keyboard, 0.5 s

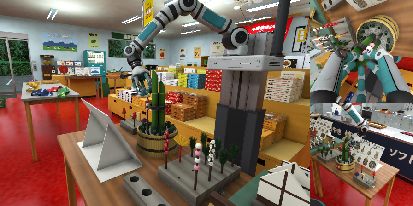R -44 142 912, 37 84 -40, 54 16 83, 27, tips 0 -21 146, 20 -6 146, 13 17 146, -13 17 146, -20 -7 146. Base. Camera 1190, 0 22 98, 100 -2 0

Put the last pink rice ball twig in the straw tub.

> a28 r28 s50 q4 x1
